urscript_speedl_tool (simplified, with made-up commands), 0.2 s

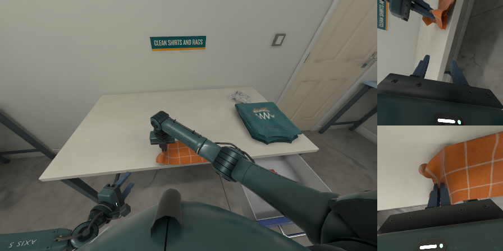R -127 535 399, -6 100 7, 99 5 12, 4. L -253 535 232, 17 36 92, 6 93 -37, 51. Base. Head -7 43. Camera 1381, 0 68 73, 100 0 0

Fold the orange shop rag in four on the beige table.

right: speedl(in_tool([0.006, 0.016, -0.045, 0.17, 0.02, 0.02]), a=5)
right: rq_move(242)
left: speedl(in_tool([0.000, 0.000, 0.000, 0.00, 0.00, 0.00]), a=5)
left: rq_move(138)
set_base([0.000, 0.000, 0.00])
set_head([0.00, 0.00])
